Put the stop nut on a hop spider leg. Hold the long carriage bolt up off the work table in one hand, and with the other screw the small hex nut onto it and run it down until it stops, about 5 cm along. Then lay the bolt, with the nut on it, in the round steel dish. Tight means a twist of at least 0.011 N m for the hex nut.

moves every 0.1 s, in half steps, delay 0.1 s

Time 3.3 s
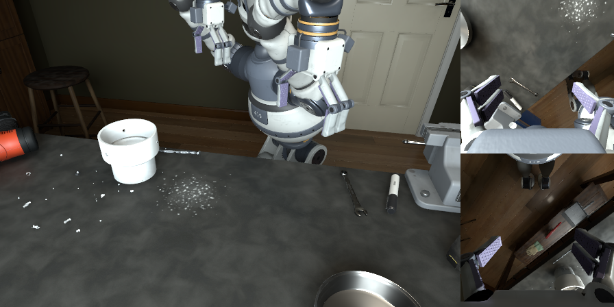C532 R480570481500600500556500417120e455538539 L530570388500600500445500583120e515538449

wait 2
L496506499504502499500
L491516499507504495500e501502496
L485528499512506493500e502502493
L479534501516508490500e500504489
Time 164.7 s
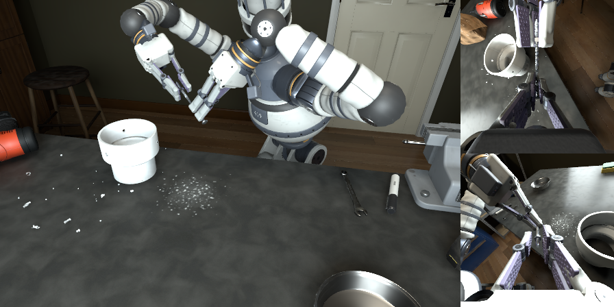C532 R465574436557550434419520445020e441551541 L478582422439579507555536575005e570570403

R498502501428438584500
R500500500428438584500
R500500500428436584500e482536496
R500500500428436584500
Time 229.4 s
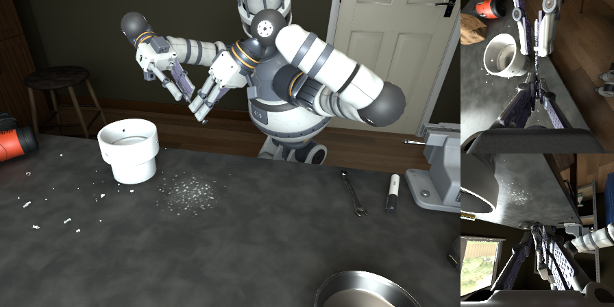C532 R466575434557550434563526574021e432577532 L478582422439579507555536575005e570569403

R500502500428436584500e501526485
R500498500426436584500
R502500499428436584500
R502498499428436584500
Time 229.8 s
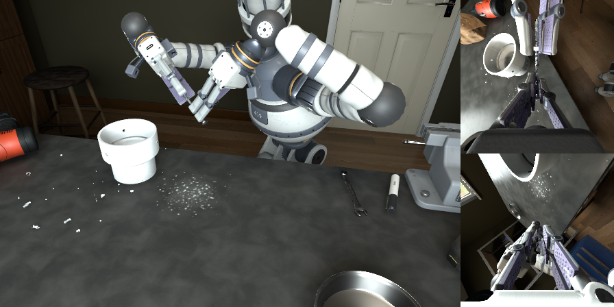C532 R466575434557550435498580560021e432581530 L478582422439579507555536575005e570570403

R500500500428436584480e503520490
R500500500428438584500
R502500499437446572500
R502500499483486519500e501508497
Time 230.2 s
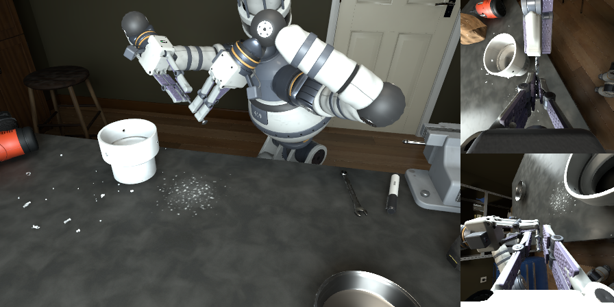C532 R466575434556550434436577504021e433584528 L478582422439579507555536575005e570570403

R500500500534530460500
R498500501564556424500
R498500501571564414500e496488508
R500500500574564416500
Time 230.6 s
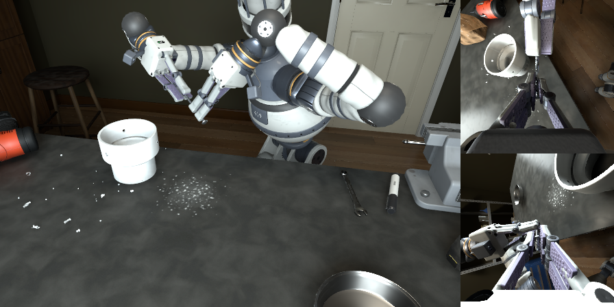C532 R466576434557549434477586545010e432583529 L478582422439579507555536575005e570570403

R500500500574564416500
R500500500574564416500
R498500501572564416500e498482511
R498500501572562416500
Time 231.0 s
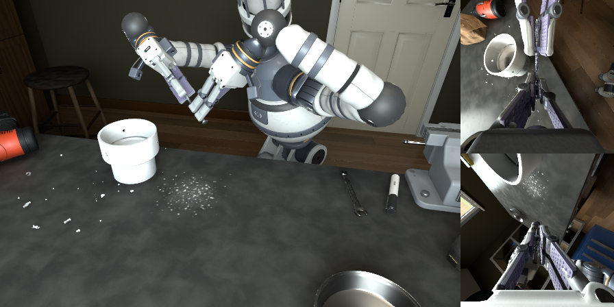C532 R466576434557550434548545575010e432579531 L478582422439579507555536575005e570570403

R500500500572562416500
R500498500574564416500
R500500500572564418500e502476510
R500500500572564416500
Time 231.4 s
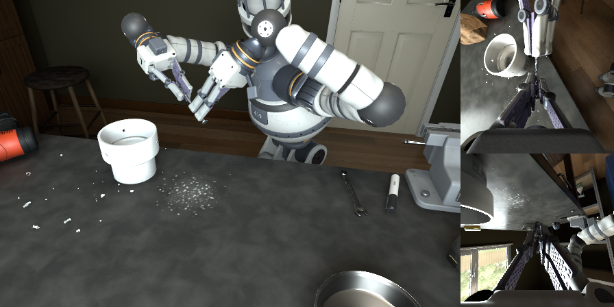C532 R466576434557550434582471549010e432574534 L478582422439579507555536575005e570570403

R498500501572562416500
R499500503572562416500
R501500502574564416500e505474513
R500500500574564416500
